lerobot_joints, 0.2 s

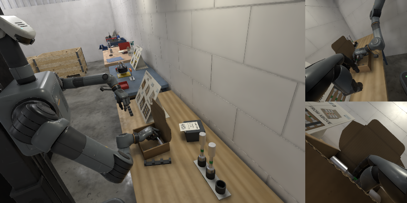R joints 39 24 -94 81 -41 -77 117, 540 19 852, 66 -4 -75, 75 5 65, 8, tips 17 33 123, 24 58 124, 6 57 124, -14 43 56. L joints -11 69 1 124 103 -61 -43, 421 263 982, -5 -21 -98, -44 88 -17, 17, tips 16 -24 123, 26 -70 125, 6 -44 75, -13 -40 66. Torso joints 749. Base. Camera 273 -745 1548, 30 83 -48, 91 -40 -13
{"right_j1.pos": 38.8, "right_j2.pos": 24.5, "right_j3.pos": -94.1, "right_j4.pos": 80.9, "right_j5.pos": -41.5, "right_j6.pos": -77.1, "right_j7.pos": 117.1, "right_grip.pos": 8, "right_thumb_x.pos": 17.0, "right_thumb_y.pos": 33.1, "right_thumb_z.pos": 123.5, "right_index_x.pos": 24.5, "right_index_y.pos": 57.9, "right_index_z.pos": 124.0, "right_middle_x.pos": 5.6, "right_middle_y.pos": 56.8, "right_middle_z.pos": 124.0, "right_ring_x.pos": -13.6, "right_ring_y.pos": 43.0, "right_ring_z.pos": 56.3, "left_j1.pos": -11.5, "left_j2.pos": 68.7, "left_j3.pos": 0.6, "left_j4.pos": 123.7, "left_j5.pos": 103.1, "left_j6.pos": -60.6, "left_j7.pos": -43.0, "left_grip.pos": 17, "left_thumb_x.pos": 16.4, "left_thumb_y.pos": -23.7, "left_thumb_z.pos": 123.3, "left_index_x.pos": 25.6, "left_index_y.pos": -69.5, "left_index_z.pos": 125.3, "left_middle_x.pos": 5.6, "left_middle_y.pos": -43.9, "left_middle_z.pos": 74.6, "left_ring_x.pos": -13.1, "left_ring_y.pos": -40.1, "left_ring_z.pos": 66.4, "t1.pos": 748.9, "forward.pos": 0.0, "left.pos": 0.0, "turn_left.pos": 0.0}

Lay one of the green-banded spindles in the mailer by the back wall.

{"right_j1.pos": 38.8, "right_j2.pos": 24.3, "right_j3.pos": -94.1, "right_j4.pos": 80.5, "right_j5.pos": -41.5, "right_j6.pos": -76.9, "right_j7.pos": 117.1, "right_grip.pos": 0, "right_thumb_x.pos": 17.0, "right_thumb_y.pos": 32.1, "right_thumb_z.pos": 123.5, "right_index_x.pos": 24.5, "right_index_y.pos": 56.9, "right_index_z.pos": 124.0, "right_middle_x.pos": 5.6, "right_middle_y.pos": 55.8, "right_middle_z.pos": 124.0, "right_ring_x.pos": -13.5, "right_ring_y.pos": 43.0, "right_ring_z.pos": 56.2, "left_j1.pos": -11.4, "left_j2.pos": 68.7, "left_j3.pos": 0.6, "left_j4.pos": 123.6, "left_j5.pos": 103.1, "left_j6.pos": -60.6, "left_j7.pos": -43.0, "left_grip.pos": 17, "left_thumb_x.pos": 16.5, "left_thumb_y.pos": -23.5, "left_thumb_z.pos": 123.3, "left_index_x.pos": 25.3, "left_index_y.pos": -69.6, "left_index_z.pos": 125.3, "left_middle_x.pos": 5.6, "left_middle_y.pos": -44.0, "left_middle_z.pos": 74.7, "left_ring_x.pos": -13.3, "left_ring_y.pos": -40.1, "left_ring_z.pos": 66.5, "t1.pos": 748.9, "forward.pos": 0.0, "left.pos": 0.0, "turn_left.pos": 0.0}
